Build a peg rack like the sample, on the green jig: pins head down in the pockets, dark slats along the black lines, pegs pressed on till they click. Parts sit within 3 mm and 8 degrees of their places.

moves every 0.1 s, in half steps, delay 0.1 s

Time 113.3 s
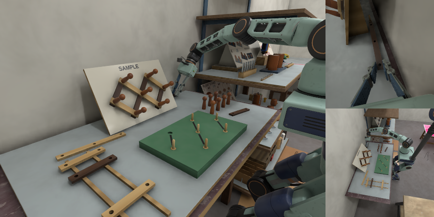C521 R514579519455583467429489569021e585497467

R490498488500500500500
R492498491
R493500493
hold
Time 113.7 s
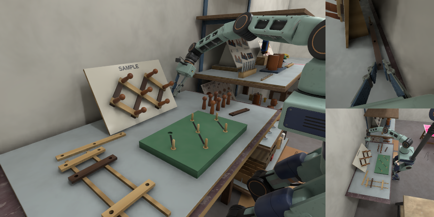C521 R512579516455583467429489569021e584494467

hold
R500500500
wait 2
R503496501
R507490503
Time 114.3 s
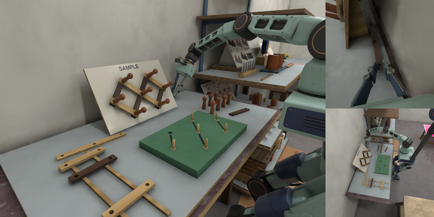C521 R511579516455583467429489569021e584494467

R504482502
R501474502
R500470500
R500470500
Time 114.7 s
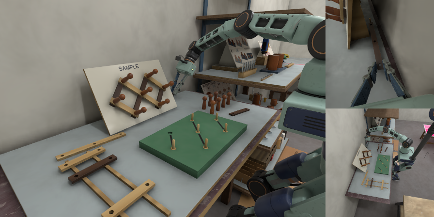C521 R512576516455583467429489569021e585491467

R500472500
R498476497
R491484489
R483490485
